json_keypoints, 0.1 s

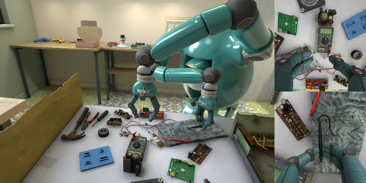R 298 181 69, 4 7 -100, -35 -93 -8, 4, tips 0 -10 145, 12 11 146, -12 11 147. L 571 74 163, 1 2 -100, 67 -74 -1, 40, tips 0 29 145, 12 -28 147, -12 -28 147. Base. Camera 940 509 525, -55 -72 -41, -80 60 2
{"right": {"points": [292.8, 172.7, 188.2, 302.2, 192.7, 69.6, 293.9, 170.2, 67.6], "thumb": [0.0, -10.0, 145.0], "index": [11.5, 11.4, 146.1], "middle": [-11.5, 11.0, 146.7]}, "left": {"points": [570.1, 71.6, 282.8, 591.7, 51.6, 162.7, 551.2, 96.1, 163.1], "thumb": [0.0, 29.1, 145.4], "index": [11.5, -28.1, 146.7], "middle": [-11.5, -28.3, 146.8]}, "base": [0.0, 0.0, 0.000]}

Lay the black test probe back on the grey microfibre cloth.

{"right": {"points": [293.0, 196.9, 161.8, 296.4, 206.8, 41.8, 288.0, 188.7, 41.8], "thumb": [0.0, 5.2, 137.3], "index": [11.5, -0.8, 141.0], "middle": [-11.5, -0.6, 142.1]}, "left": {"points": [570.2, 71.5, 283.2, 591.8, 51.5, 163.0, 551.4, 96.0, 163.4], "thumb": [0.0, 29.0, 145.4], "index": [11.5, -27.9, 146.6], "middle": [-11.5, -27.7, 146.7]}, "base": [0.0, -0.1, 0.000]}
